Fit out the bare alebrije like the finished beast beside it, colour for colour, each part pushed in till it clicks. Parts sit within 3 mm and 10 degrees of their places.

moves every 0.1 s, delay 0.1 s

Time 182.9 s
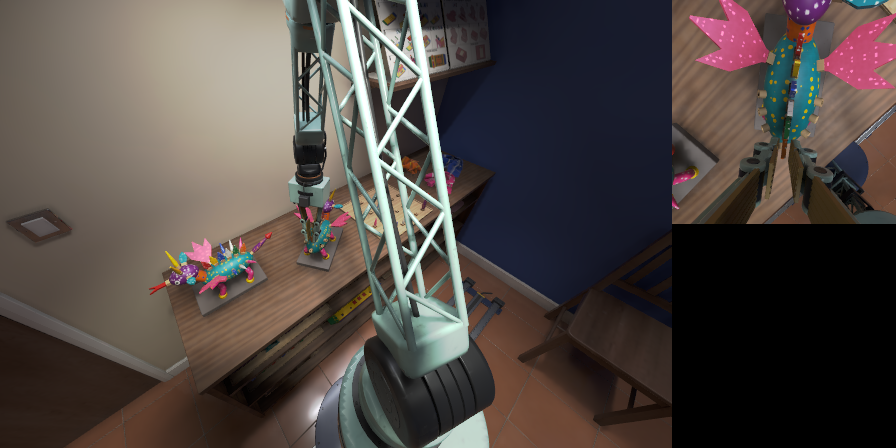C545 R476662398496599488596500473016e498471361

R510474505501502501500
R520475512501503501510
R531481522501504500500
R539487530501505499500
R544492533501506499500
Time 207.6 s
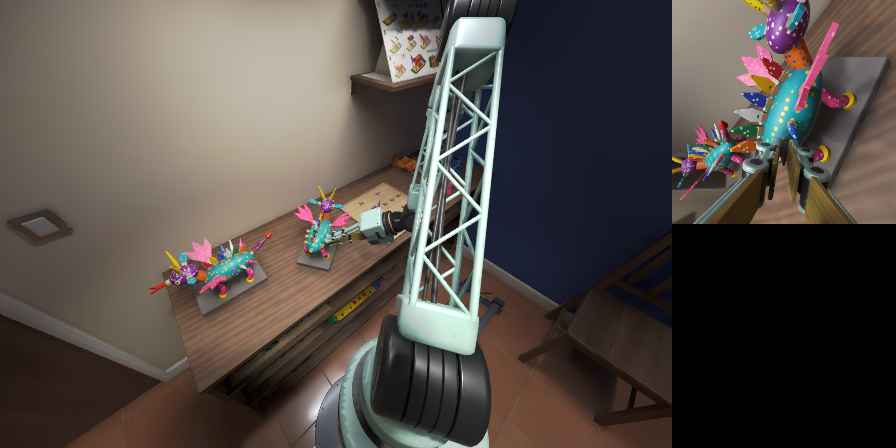C545 R497673402418555518557581510010e570510400

hold
hold
R500500500
hold
hold
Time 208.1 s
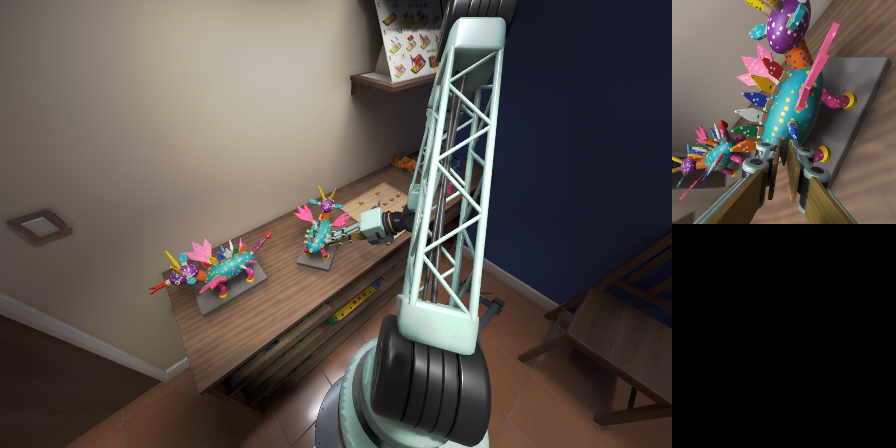C545 R497673402418555518557581511010e569510400

hold
R500500500500500500500
hold
hold
hold
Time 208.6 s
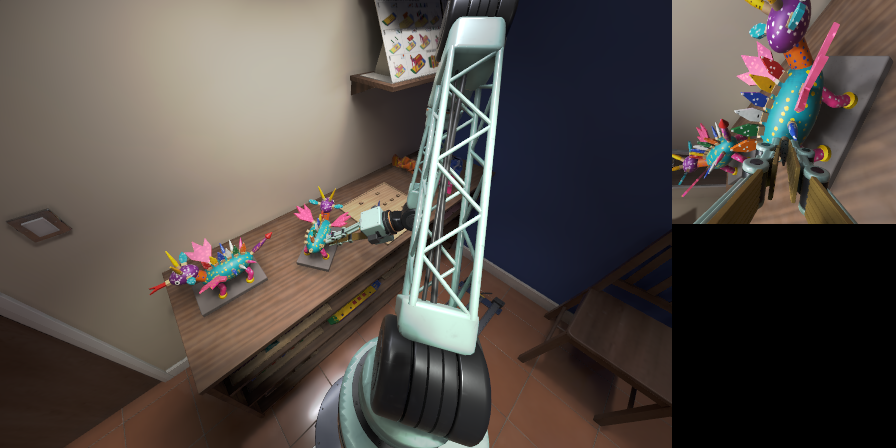C545 R497673402418555516557582511010e569510400

R500500500500500500510
hold
hold
hold
hold
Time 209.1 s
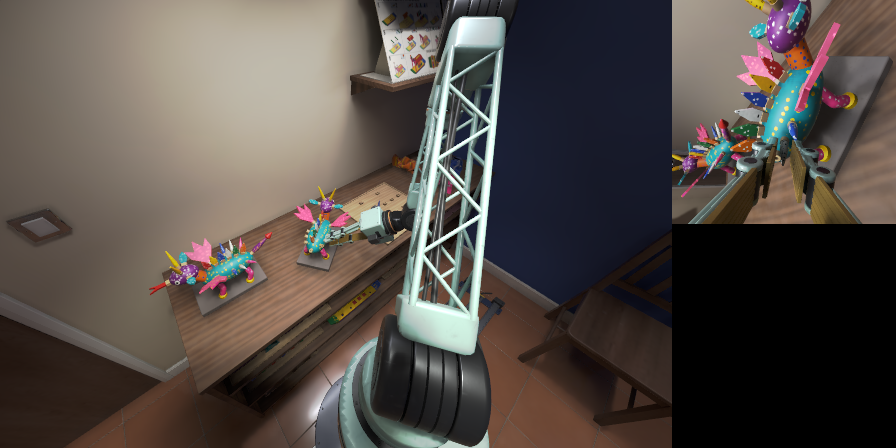C545 R497673402418555516557582511021e569510400

hold
R506496498500501500500
R512491496
R520486494
R524485495500500499500
R525490498499502497500
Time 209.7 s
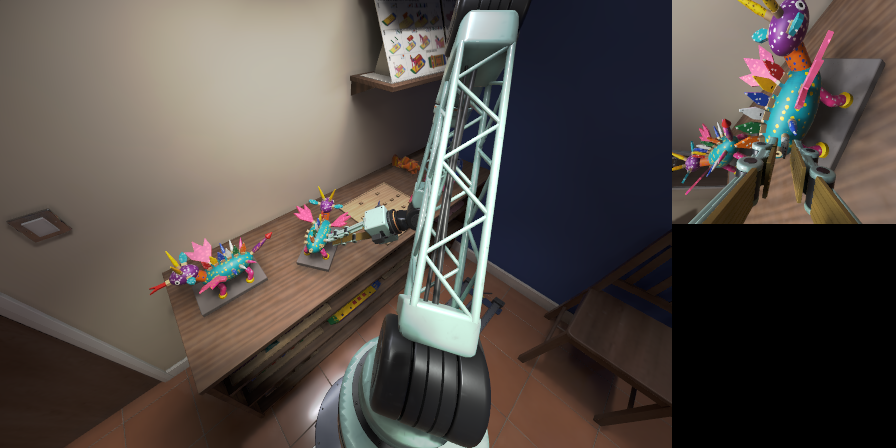C545 R501670400418555517557581511021e574506396

R523496503498504495505
R526504509497508492500
R533510514497510489500
R535513519497512487500
R533514523496513486500
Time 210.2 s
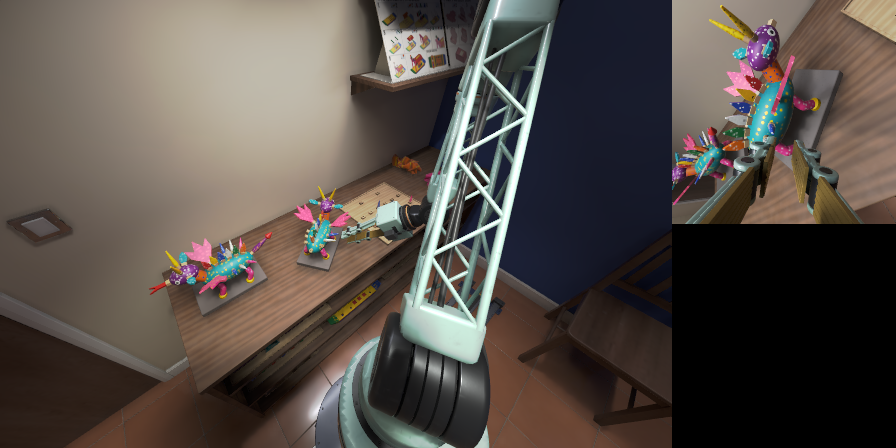C545 R516669403427564524566575502026e579497387

R530512524497514485500
R527510525498515485500
R525508525498515485500
R524506525498515485500
R523505525498516486500
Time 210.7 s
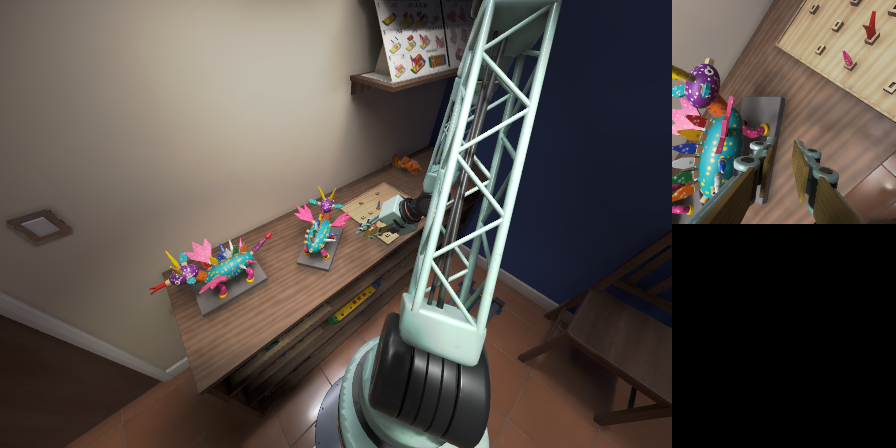C545 R532675415450579535579559480026e573490382

R523504525498516486500
R525503526497516486500
R526502527496515486500
R529501531495516487500
R532500535493516488500
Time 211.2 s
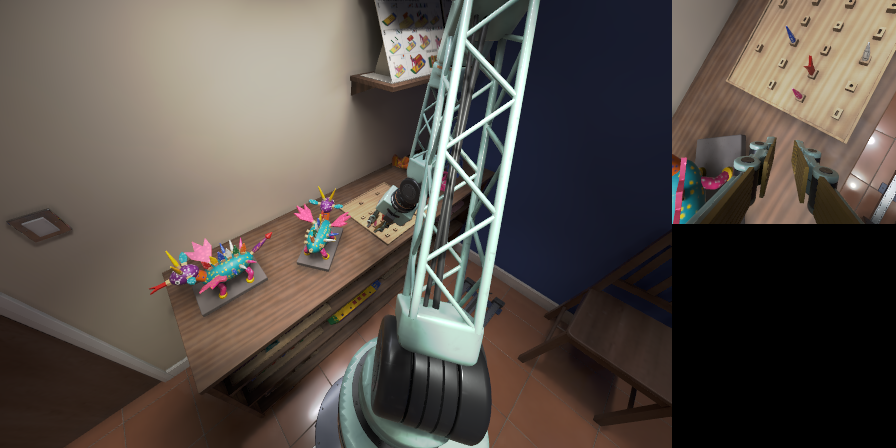C545 R545678428478589539581539456026e560485381

R536498538492516490500
R537498541492515491500
R538498542492515491500
R538497543492515491500
R540494546492516492500
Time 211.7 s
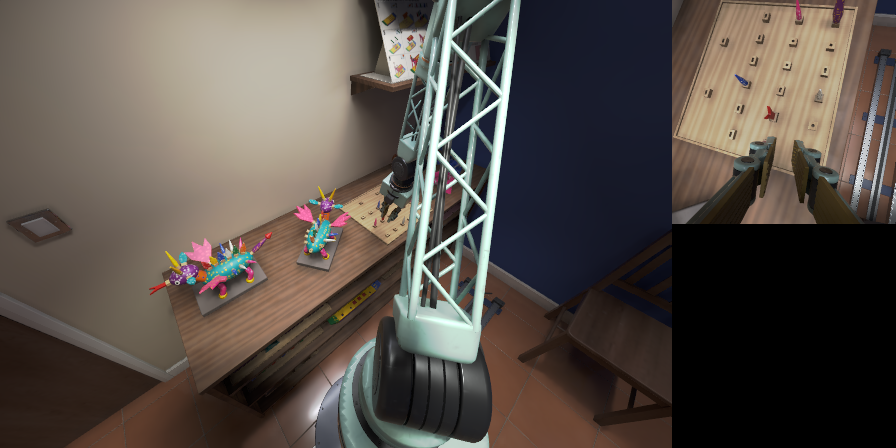C545 R563679446502596529570519431026e554487384

R543490549493516493500
R541496545493515494500
R538499543493516496500
R535499540494516500500
R531499537495515504500
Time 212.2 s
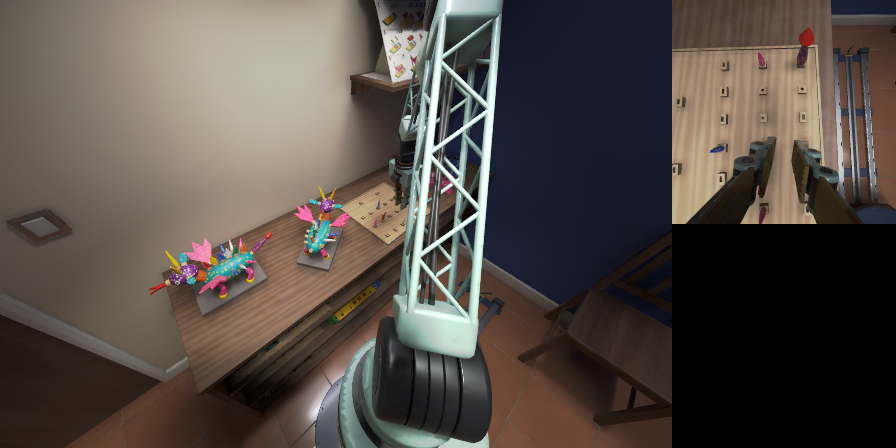C545 R583678468515598510549502413026e558498393

R527500533496514508500
R524501530497513511500
R522501528498511514500
R521501527499510515500
R520501526500511516500
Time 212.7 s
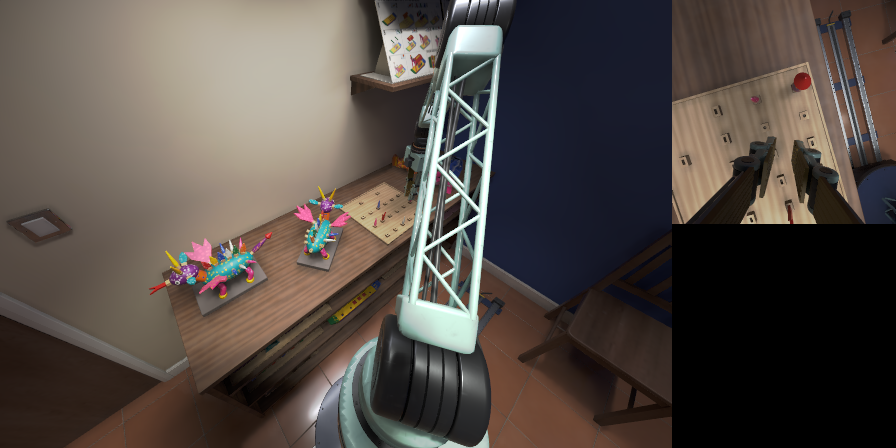C545 R597677485499600497526497403026e573515403

R520502525501511516500
R519503523501511516500
R518505522501511516500
R516506519502510516500
R514508516502510516500
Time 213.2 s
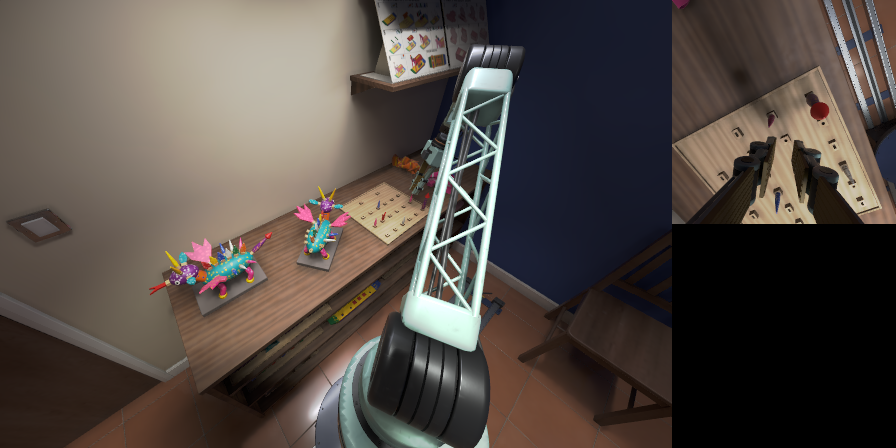C545 R608677498472596497506499400026e592535407

R510509512502509515500
R507510509502507513500
R503510505502504508500
R500509502501502504500
R498506501
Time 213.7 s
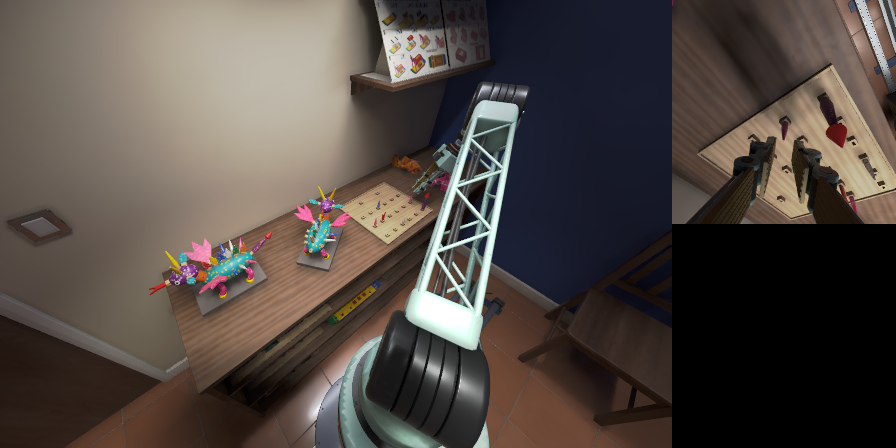C545 R613682503452587503494500400026e605552408

R499502501501501501500
hold
R500500500
R500501500
R499504500
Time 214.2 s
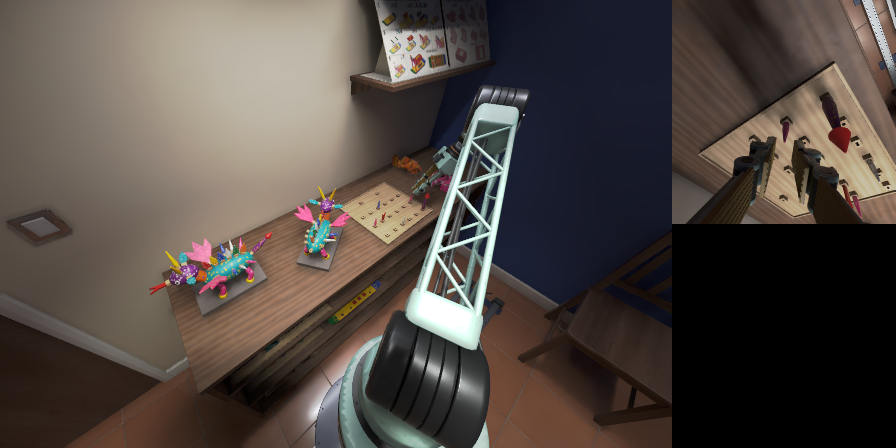C545 R612683503450586504492500400026e606553408

R498508500
R496516500
R494522500
R493525500
R494522500
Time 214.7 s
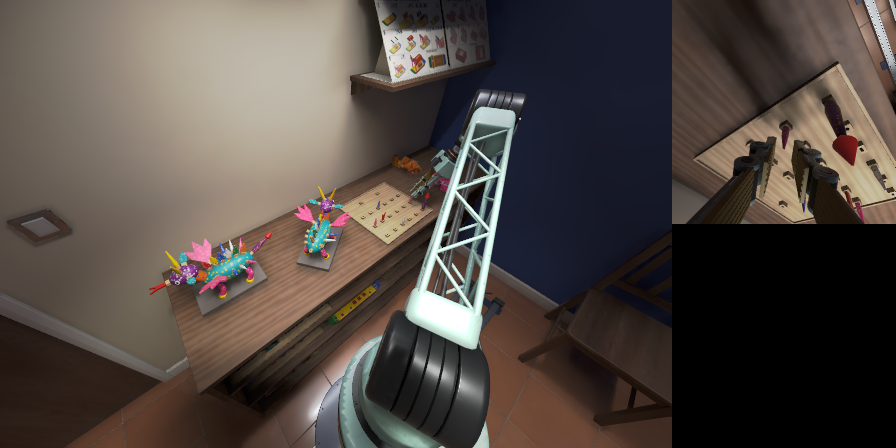C545 R611689504450586504492500400026e606557410

R497514500
R498508501
R499504500
hold
hold
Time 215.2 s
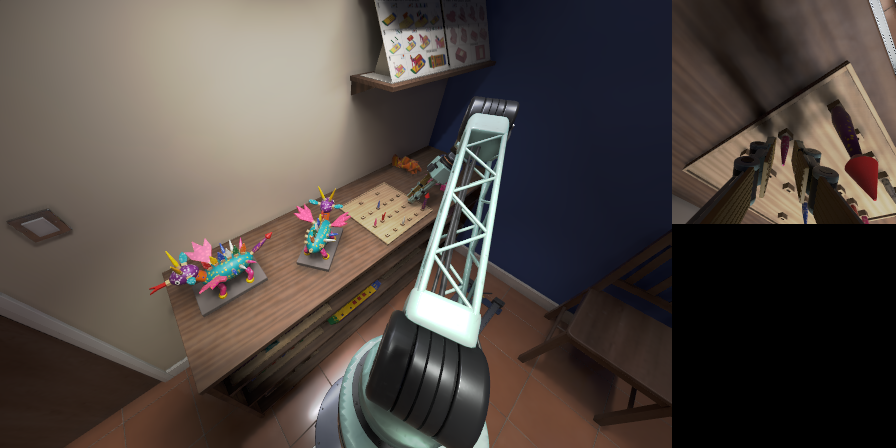C545 R609697504450586504492500400026e605561411

R500500500500500500474
hold
hold
hold
hold
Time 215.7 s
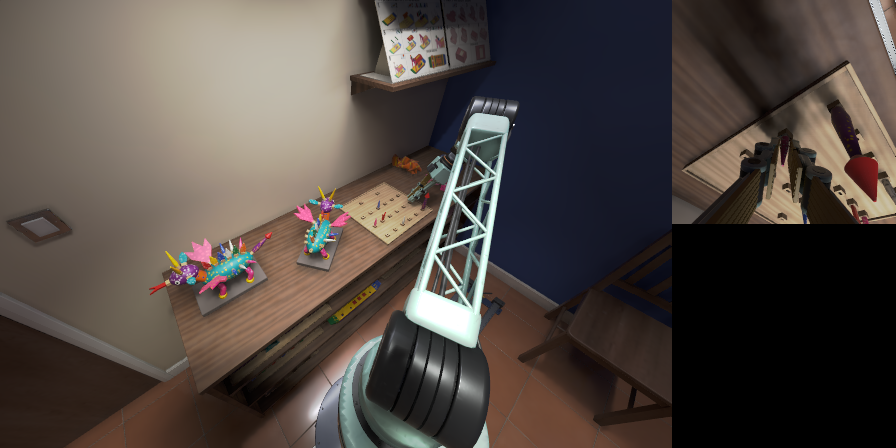C545 R609697504450586504492500400011e605561411

hold
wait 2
R500495500
R500490500500500499500
R500485499500500498500
R498483498500499496500
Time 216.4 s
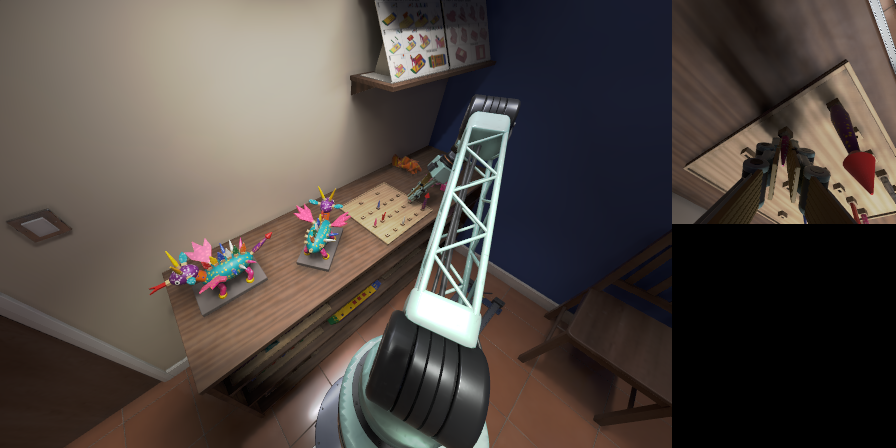C545 R609695504450587504492500400010e605559411

R494484494500497491500
R489486490500495486500
R484488485501493482500
R482489480501492480500
R479490476500492480500
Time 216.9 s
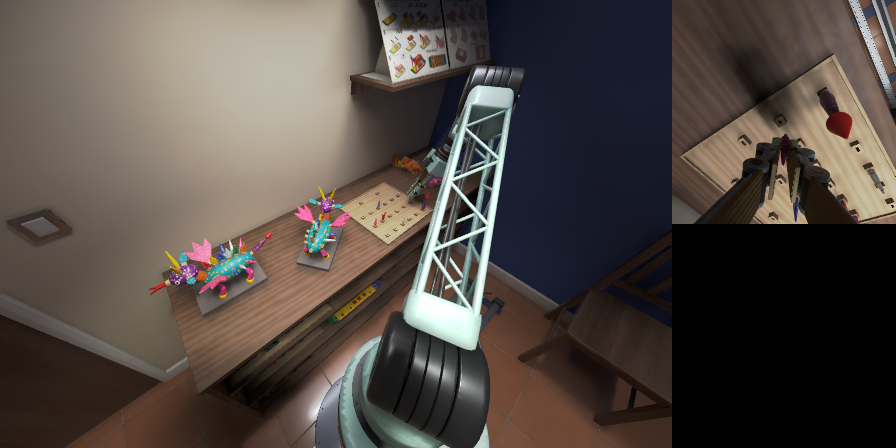C545 R605687499465594504498504400010e595540408

R478491473500492480500
R477493471501492481500
R476493469502491482500
R473493466503490483500
R470494462504489485500
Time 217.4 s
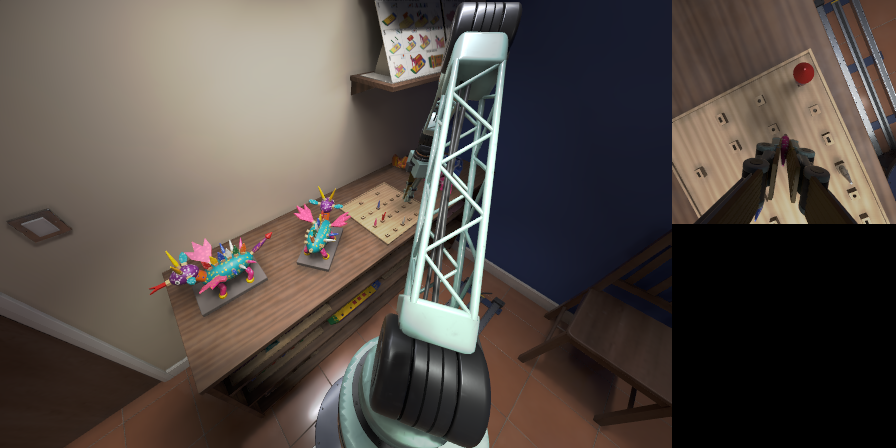C545 R594683485497600507514507401010e573513401

R466494458505488489500
R465494456506488494500
R464495455505489499500
R464498456505489502500
R464502456505488503500
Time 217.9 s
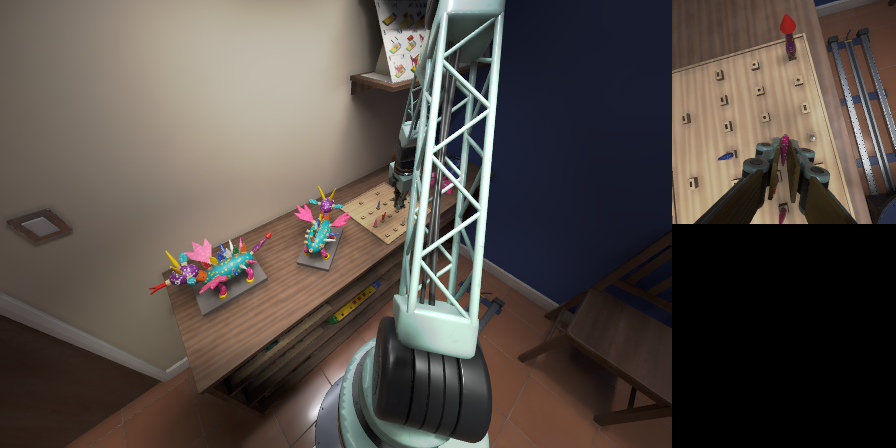C545 R576680464511597521536516408010e556494390

R464505456505488504500
R462509454505487504500
R456515452505487504500
R458511455505486505500
R460511456504485507500
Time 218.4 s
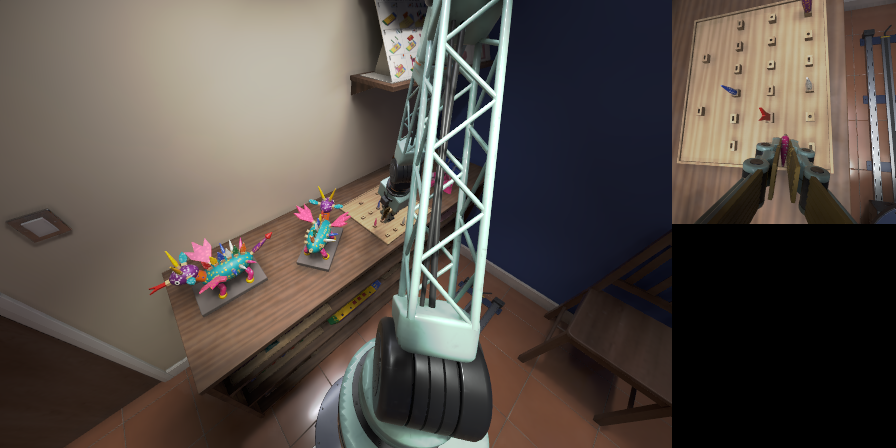C545 R558681441501594534554528421010e553487384

R463510459503484509500
R466508462503483511500
R470505465501483514500
R474504469500484515500
R476502471500484516500
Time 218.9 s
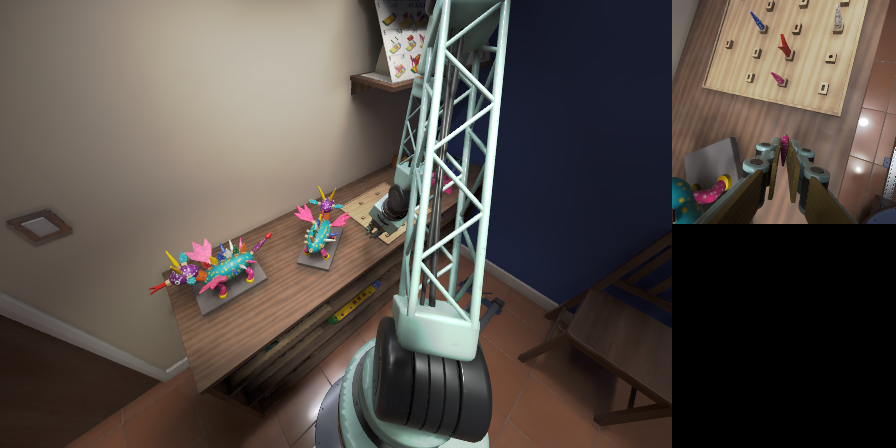C545 R539685420479590539569541441010e556491387

R477500472500484516500
R478499472499484516500
R478498472499484515500
R477495471500485516500
R475493470500485516500
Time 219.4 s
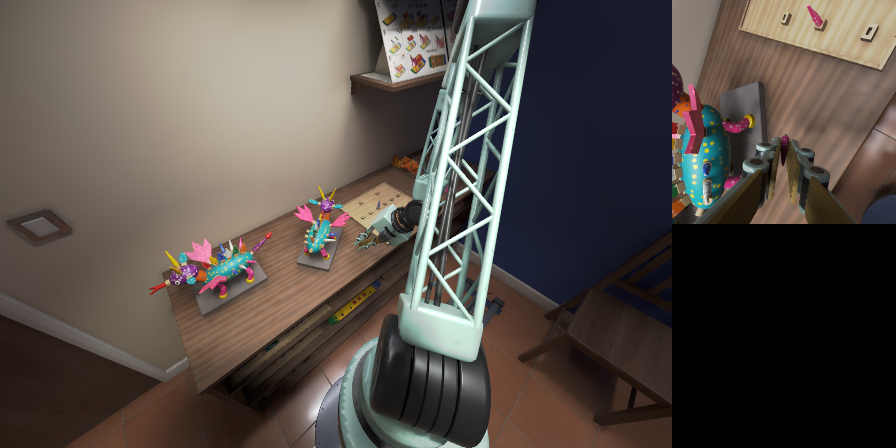C545 R526684405449581529570558460010e572498390

R472492471500485516500
R469490472500486516500
R466487477501487516500
R463485484503489516500
R463486495504492515500
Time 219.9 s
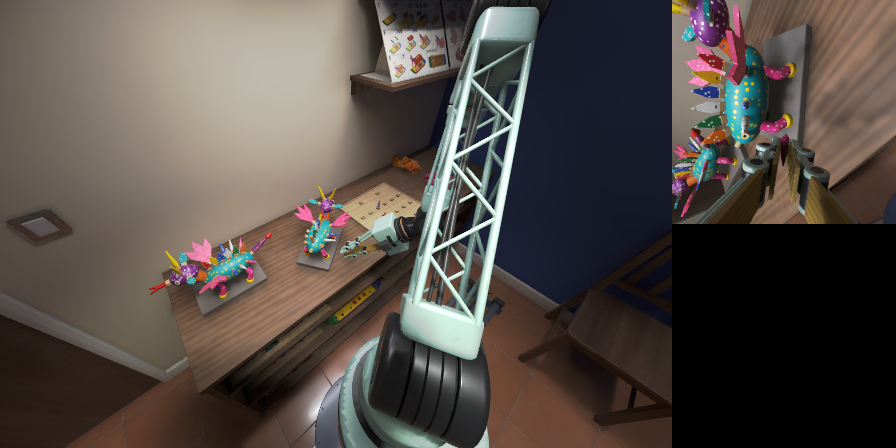C545 R510678390425564514561576477010e579507395

R469487505505496512500
R478492509505499509500
R487499509
R495502506502501503500
hold
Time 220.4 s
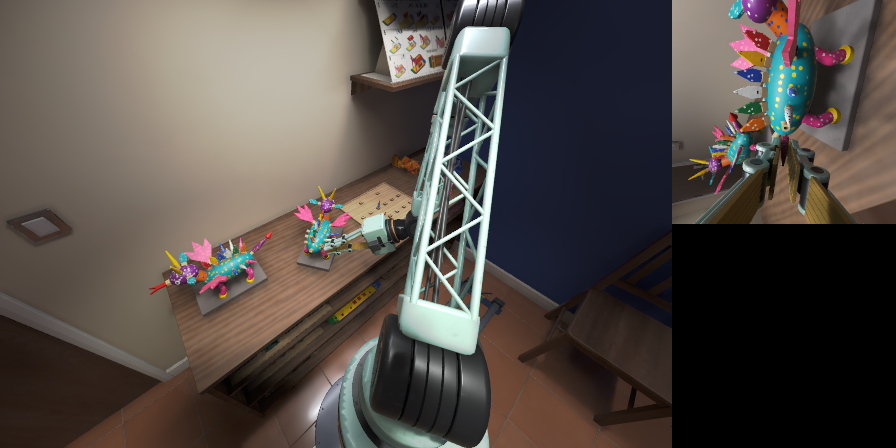C545 R495672390414550511549586486010e574514402

R501501502
hold
hold
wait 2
R501501501
hold
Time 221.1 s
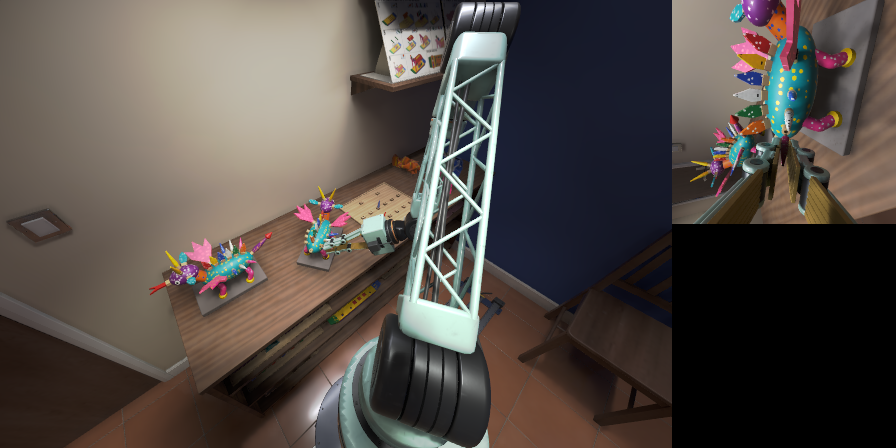C545 R495673391414549512547587487010e575516402

hold
hold
R499500500
R498501501
R497501502
R498501502
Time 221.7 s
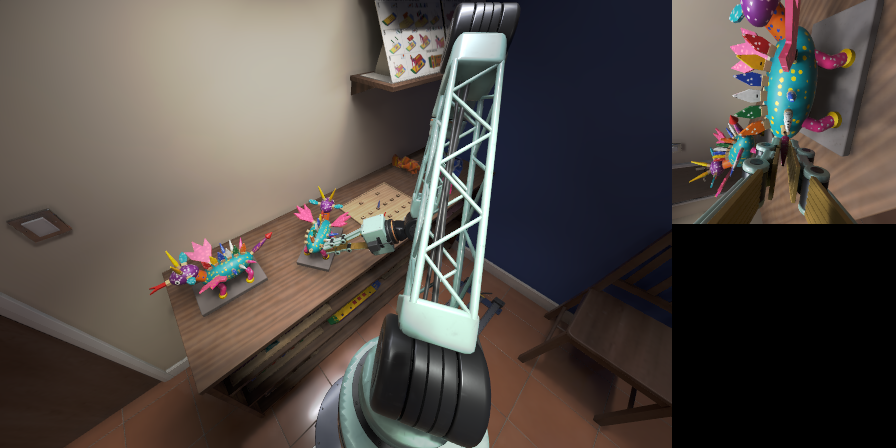C545 R495673391414549512548587487010e574516403

R498502502
R498502502
hold
hold
hold
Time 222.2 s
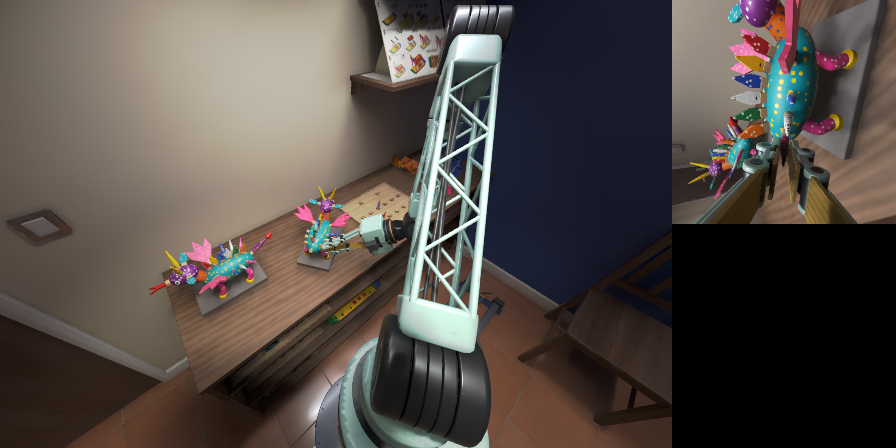C545 R494674392414549512547587487010e573517404

R499501501
R497502503
R496503504
R496503503
hold
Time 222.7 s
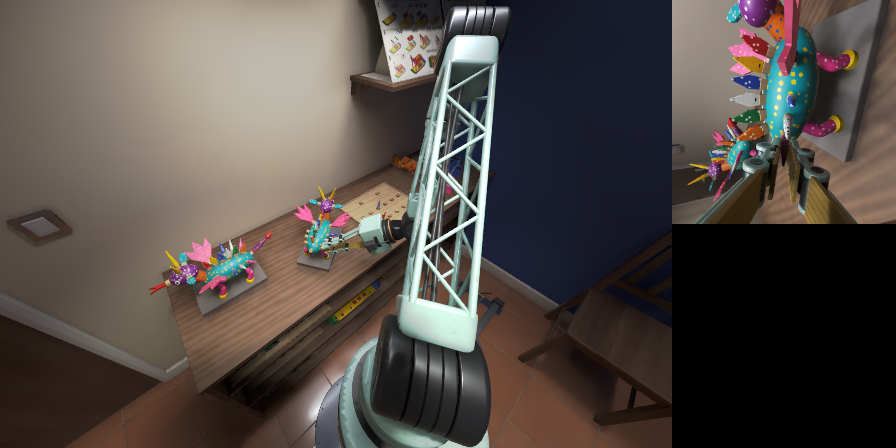C545 R493674393414549512547587487010e572517404

R498502502
hold
hold
R500501500
R502499499
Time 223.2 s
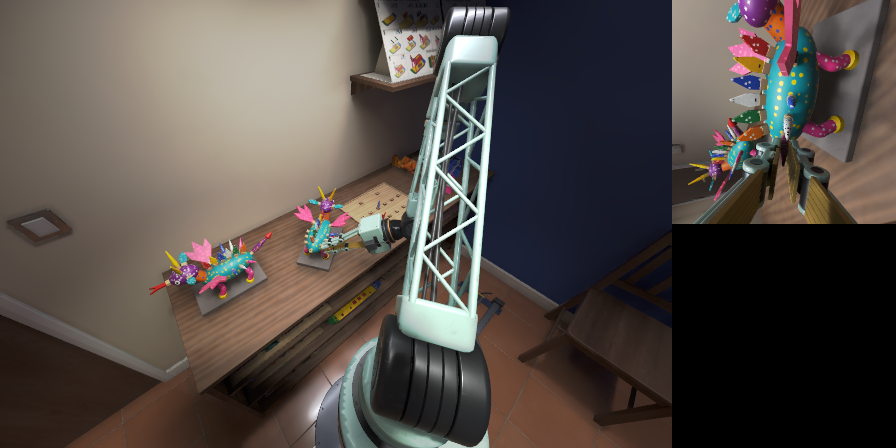C545 R493675393413549512547587487010e572517405

R502499498
hold
hold
R500500500
hold
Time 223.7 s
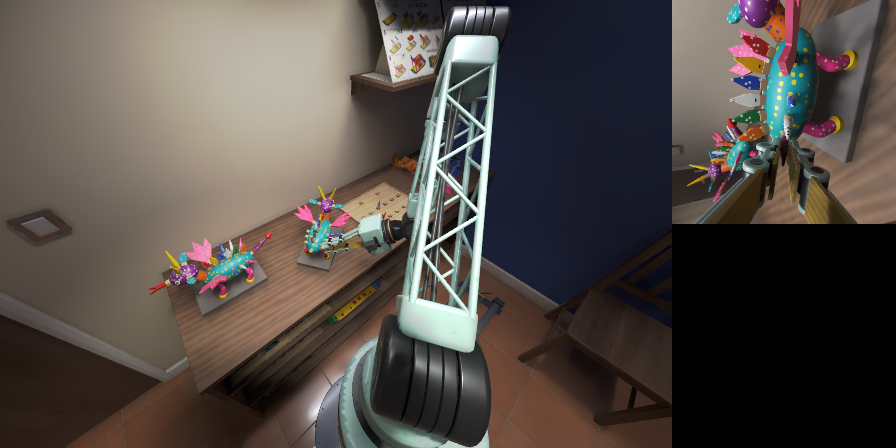C545 R493674393414549513547587487010e572517404

hold
hold
R500500500500500500510
hold
hold
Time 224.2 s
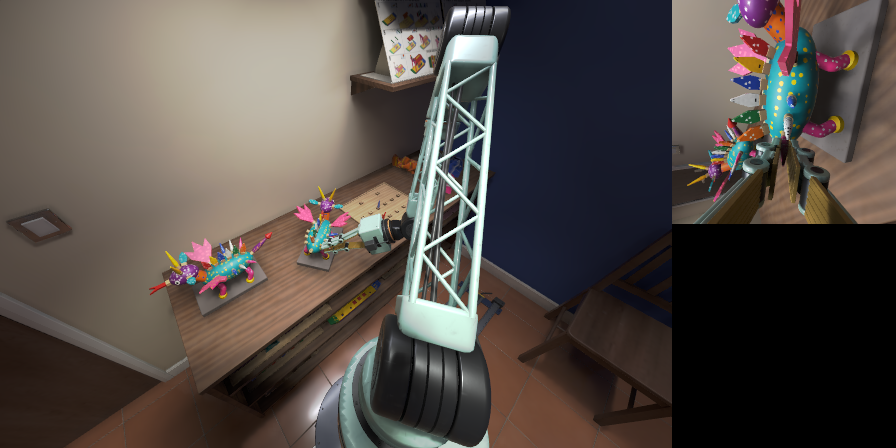C545 R493674393414549512548587487010e572517404

hold
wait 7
R500500499
hold
hold
hold
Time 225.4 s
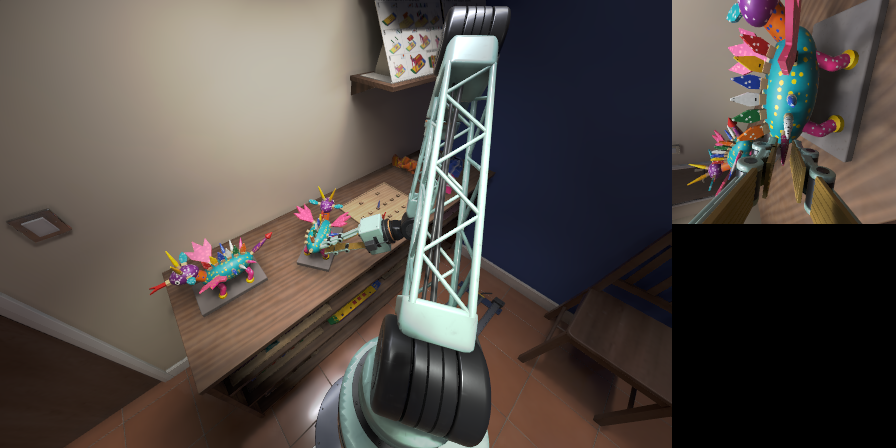C545 R493674393414549512548587487021e572517404

R506496499
R513492497
R522487496
R528484497
R535481503500502498500
R539480510501505495505
